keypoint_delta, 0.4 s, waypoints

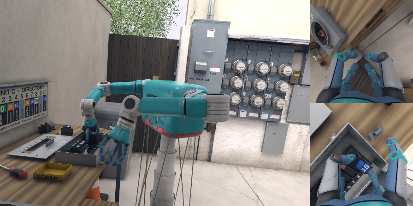R -370 446 1242, 3 94 34, 100 -1 -5, 39, tips 0 -26 121, 75 0 122, 0 26 122, -75 0 122. L -135 336 674, -32 90 -28, 0 29 96, 27, tips 0 21 123, 21 0 123, 0 -20 123, -21 0 123. Base. Camera 521, 1 17 99, 100 -9 0

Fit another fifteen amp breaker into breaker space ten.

R500500500492500500508500499t500496500i501500499m500504500r499500499 L500501500499501504499498496t500501499i500500500m500500500r500500500 B500500500
